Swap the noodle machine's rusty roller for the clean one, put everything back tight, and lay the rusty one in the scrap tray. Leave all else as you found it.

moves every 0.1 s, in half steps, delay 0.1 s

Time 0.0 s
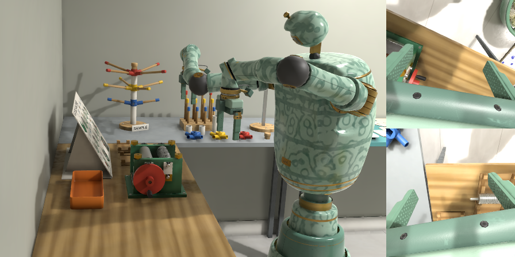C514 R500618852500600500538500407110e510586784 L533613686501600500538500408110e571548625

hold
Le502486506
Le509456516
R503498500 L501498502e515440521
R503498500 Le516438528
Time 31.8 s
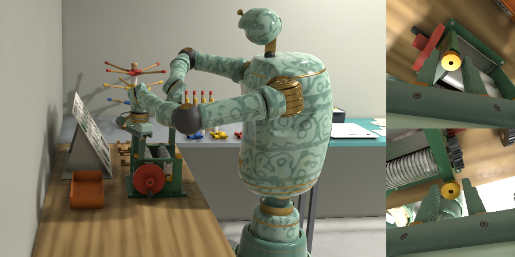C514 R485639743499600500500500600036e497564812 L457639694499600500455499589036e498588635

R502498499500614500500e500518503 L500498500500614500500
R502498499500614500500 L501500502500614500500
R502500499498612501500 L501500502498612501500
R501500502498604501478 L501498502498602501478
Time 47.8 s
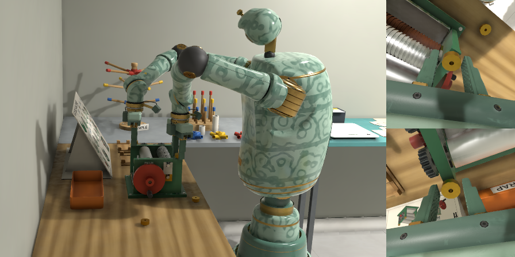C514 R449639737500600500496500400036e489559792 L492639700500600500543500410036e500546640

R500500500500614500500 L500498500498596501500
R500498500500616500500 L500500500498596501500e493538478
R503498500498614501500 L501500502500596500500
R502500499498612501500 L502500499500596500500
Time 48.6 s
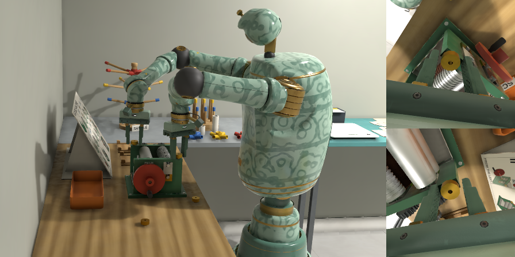C514 R449639737500600500401500513036e489561793 L492639700500600500417500445036e498560633

R502500499498612501500 L500500500500596500500
R502498499498614501500 L500500500498596501500
R502498499500614500500 L501498502498596501500
R500500500499612498500 L503498500500596500500
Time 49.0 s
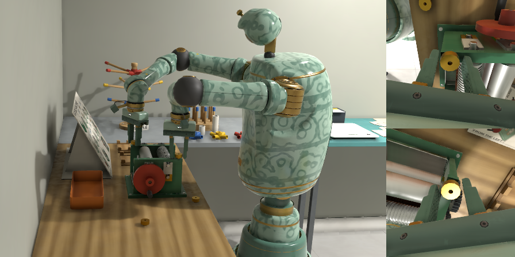C514 R450639737500600500443500582036e489563794 L492639700500600500401500512036e498566631

R500500500497614500500 L502500499500598500500
R501500502500614500500 L502500499498596501500
R503498500500612500500 L500500500498596501500
R502498499500614500500e500504500 L500500500500596500500
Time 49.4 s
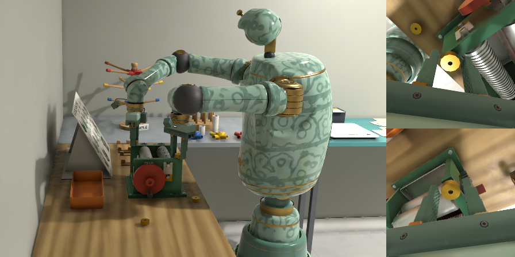C514 R449640737500600500522500598036e489565794 L492639700500600500433500574036e498572629

R502500499499614498500 L500500500500596500500
R500500500500612500500 L502498499501596502500
R501500502500612500500 L503498500501596502500e505536496
R503498500500614500500 L503500500498596501500
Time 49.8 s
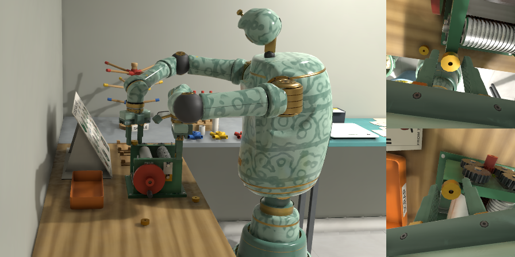C514 R449640737500600500587500549036e489567795 L492639700500600500498500600036e498578628

R500498500500614500500 L500500500498596501500
R500500500497612500500 L500500500500596500500
R500500500497604500478 L502500499500588500478
R503500500500558500500
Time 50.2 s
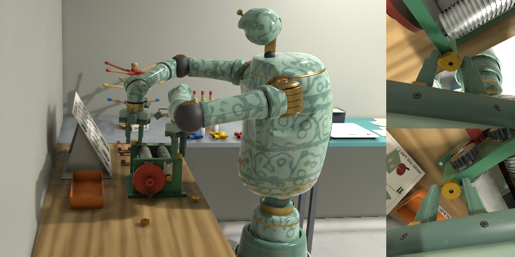C514 R449639737500600500595500469036e489570796 L492639700500600500563500578036e499585628

R500498500501502502500 L500498500500500500500
R500498500500446500500 L500498500500452500500
R500498500500406500500 L500498500500420500500
R500498500501388502500 L500498500500404500500e496476501
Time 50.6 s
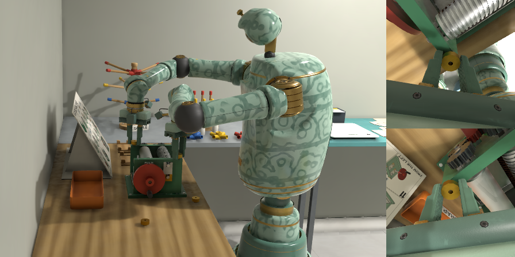C514 R450640737500600500598500479026e489570796 L492639700500600500556500583026e499585628

R500498500501386502500 L500498500500402500500
R500498500501388502500 L500498500500404500500
R500498500501386502500 L500498500500404500500
R500498500501386502500 L500498500500402500500
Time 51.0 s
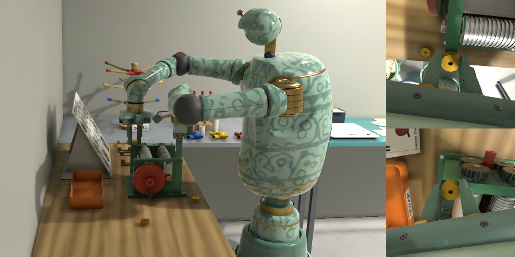C514 R450640737500600500582500558026e489567795 L492639700500600500488500599025e499579628

R500498500501386502500 L500498500500402500500
R500498500500386500500 L500498500500404500500
R502498499500386500500 L500498500502404499500
R502498499500386500500 L500498500503402500500
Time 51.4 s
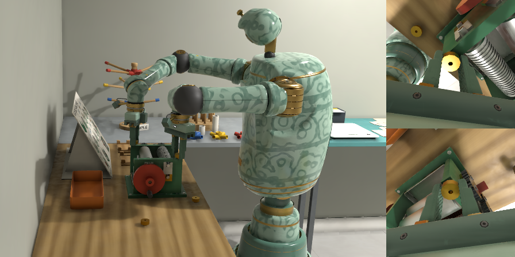C514 R449639737500600500512500599025e489565794 L492639700500600500426500567025e498573629

R502498499501388502500 L500498500500404500500
R500498500501388502500 L500498500500404500500
R500498500501386502500 L500498500500402500500e499480506
R500498500501386502500e500484493 L498498501500402500500
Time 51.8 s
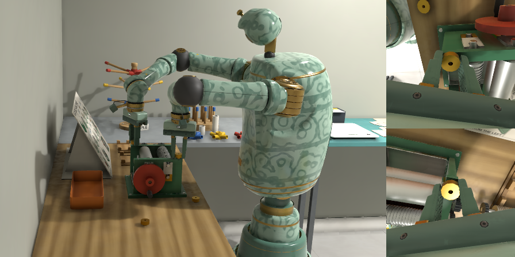C514 R450639737500600499435501576025e489563794 L492639700500600500400500502025e498566630

R500498500501386502500 L498498501501404502500
R501498502501386502500 L498498501503404500500
R500498500501386502500 L498498501503404500500
R500498500502388503500 L498498501502404499500
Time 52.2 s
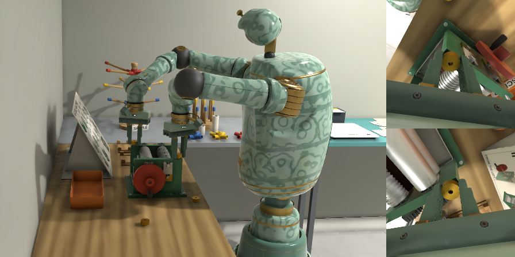C514 R450639737501600500400501502025e489561793 L492639700500600500423500436025e498561632

R500498500500386503500 L498498501502404499500
R500498500501386502500 L498498501501404502500
R500498500501386502500 L498498501501402502500
R500498500501388502500 L498498501503402500500
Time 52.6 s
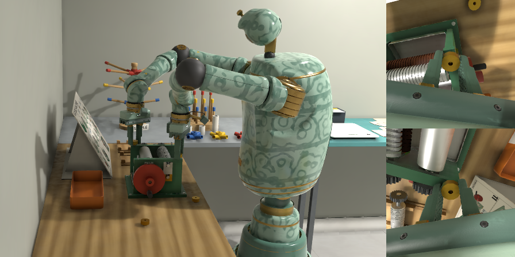C514 R450639737500600500431500427025e489559792 L493639700500600500484500401025e499554635

R500498500501388502500 L498498501503404500500
R500498500500386500500 L498498501501404502500
R500498500501394502500 L498498501501410502500
R500498500501434502500 L497498500501444502500
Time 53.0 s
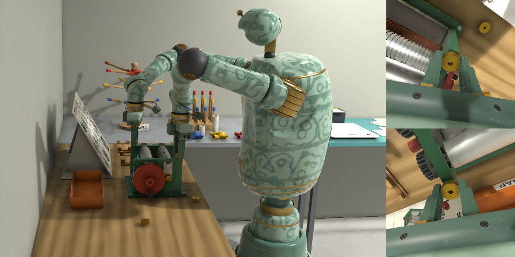C514 R450639737500600500507500400025e489558792 L493639700500600500552500414025e500547639

R500498500500474500500 L497498500501478502500
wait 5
R497498500
hold
hold
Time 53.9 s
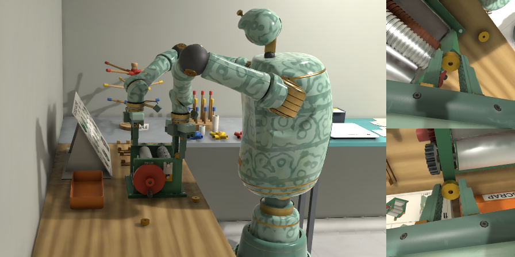C514 R450639737500600500527500404025e489558791 L493639700500600500566500425025e501545640

R500500500
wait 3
R499498498500514500511 L497498500501516502511
R497498500500534500500 L497498500501534502500
R500498500500566500500 L497498500501568502500
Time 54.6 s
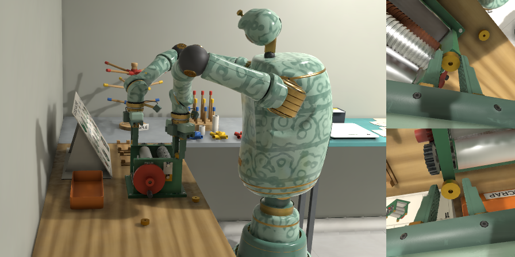C514 R449639737500600500520500402036e489558791 L492639700500600500561500420036e500545640

R501500502500594500500 L503500500500598500500
R503500500500610500500 L503500500498610501500
R502500499498614501500 L501500502498612501500
R500498500498614501500 L500498500498614501500
